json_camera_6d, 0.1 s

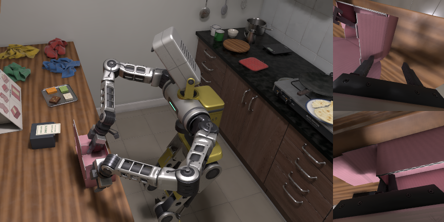R -385 196 1539, -51 78 37, 37 59 -72, 3. L -301 291 1298, -47 45 76, 29 89 -35, 78. Base. Camera 1141, 8 -79 -60
{"right": {"position": [-0.385, 0.196, 1.539], "rotation": [0.777, 0.229, 0.586, 0.371, 0.585, -0.721], "gripper": 0.003}, "left": {"position": [-0.301, 0.291, 1.298], "rotation": [0.837, -0.054, 0.545, 0.287, 0.890, -0.353], "gripper": 0.078}, "base": [0.000, 0.000, 0.000]}

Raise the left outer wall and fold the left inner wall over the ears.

{"right": {"position": [-0.385, 0.196, 1.538], "rotation": [0.778, 0.232, 0.584, 0.367, 0.586, -0.722], "gripper": 0.000}, "left": {"position": [-0.309, 0.283, 1.321], "rotation": [0.826, -0.050, 0.561, 0.279, 0.901, -0.331], "gripper": 0.078}, "base": [0.000, 0.000, 0.000]}
